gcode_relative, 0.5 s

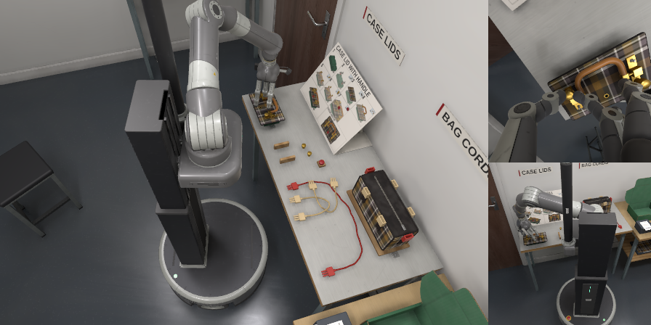R 279 547 896, 0 0 -100, -26 -97 0, 11, tips 0 -19 175, 30 96 176, 0 16 178, -30 95 176. Base. Camera 189 -691 2164, -1 54 -84, 100 1 -1

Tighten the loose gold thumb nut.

G91 G1 X0.0 Y0.0 Z0.0 A0.0 B0.0 C0.0 S18.7
M100 (thumb) 0.0 -15.7 5.3
M100 (middle) 0.0 26.0 11.2
M100 (ring) 0.0 0.4 0.1
